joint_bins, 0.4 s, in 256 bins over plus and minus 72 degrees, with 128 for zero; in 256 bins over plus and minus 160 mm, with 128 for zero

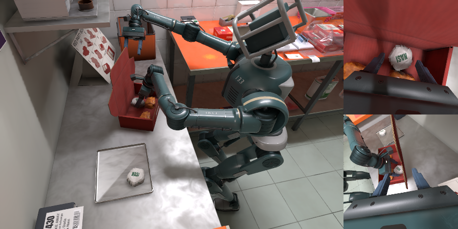R joints 101 21 -75 27 -55 98 -71, 629 -163 1052, 1 74 -68, 100 -3 -3, 59. L joints 85 5 -86 73 -120 82 67, 583 -40 842, 45 -1 -89, -4 -100 0, 84. Torso joints 270. Base. Camera 339 788 1588, 5 -70 -71, -99 -11 3

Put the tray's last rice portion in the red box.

128 128 128 127 128 128 128 138 139 139 136 143 137 141 128 201 128 128 128 128
